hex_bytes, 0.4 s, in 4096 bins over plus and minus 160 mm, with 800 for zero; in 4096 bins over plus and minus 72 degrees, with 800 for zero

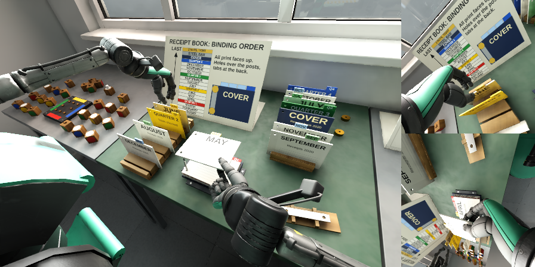R 11 372 267, -29 7 95, 8 100 -5, 0, tips 15 40 124, 23 53 125, 5 52 125, -10 43 56, -22 41 51. L -156 340 535, -1 100 -1, -50 -1 -87, 15, tips 15 -32 124, 23 -62 126, 6 -62 125, -10 -40 66, -21 -39 60. Base. Head 38 36. Camera 1239, -8 70 71, 99 12 0

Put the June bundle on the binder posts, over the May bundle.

7FF82280A800800800FFF8008008008008008008008008008008008008008008007FA808824800800800D73800800800800800800800800800800800800800800800800800800800800
